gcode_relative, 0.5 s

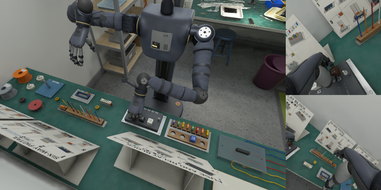R 438 -289 326, 0 0 -100, 100 0 0, 96, tips 15 -12 123, 21 106 124, 4 106 125, -13 107 122, -28 104 102. L 529 -11 61, 1 -1 -100, -100 1 -1, 11, tips 14 -29 123, 16 -65 125, 6 -45 62, -10 -43 56, -22 -42 51. Base. Camera 905 204 796, -57 -24 -79, -37 93 -2

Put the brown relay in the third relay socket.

T2 G91 G1 X-0.4 Y0.3 Z11.2 A0.0 B0.0 C0.0 S0.0
